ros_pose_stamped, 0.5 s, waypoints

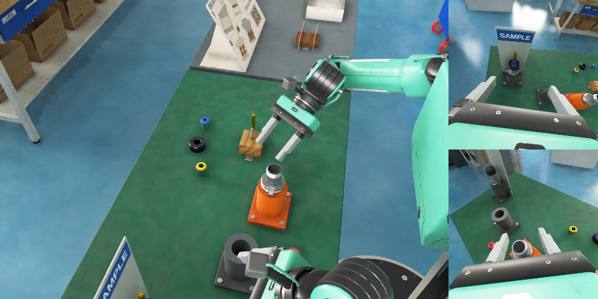R 482 -36 237, 50 61 -62, 77 -63 0, 62. L 486 392 361, 71 -18 -68, -21 -98 4, 110. Base. Camera 428 635 943, 17 -66 -73, -97 -23 -2
right_pose: {position: {x: 0.4818, y: -0.0357, z: 0.2369}, orientation: {x: -0.813, y: -0.383, z: -0.395, w: 0.189}}
right_gripper: {position: 0.0622}
left_pose: {position: {x: 0.4865, y: 0.3916, z: 0.3610}, orientation: {x: 0.913, y: -0.091, z: 0.394, w: 0.059}}
left_gripper: {position: 0.1100}
base: {forward: 0.0000, left: 0.0000, turn_left: 0.000}

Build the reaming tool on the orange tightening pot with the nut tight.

right_pose: {position: {x: 0.5766, y: -0.2041, z: 0.2367}, orientation: {x: -0.847, y: -0.304, z: -0.411, w: 0.147}}
right_gripper: {position: 0.0562}
left_pose: {position: {x: 0.4862, y: 0.3904, z: 0.3617}, orientation: {x: 0.913, y: -0.092, z: 0.394, w: 0.058}}
